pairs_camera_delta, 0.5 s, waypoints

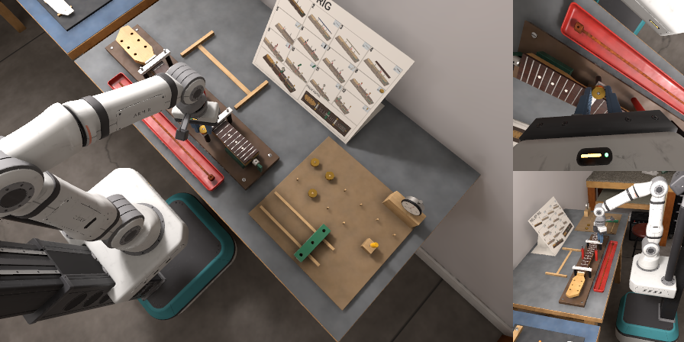R -151 -121 883, 2 30 95, -99 -13 6, 25. Camera 891, -2 -31 -95

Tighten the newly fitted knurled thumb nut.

position x=+0 y=+0 z=+0 rotation rx=-0.1 ry=-1.3 rz=-4.1 grip=+15
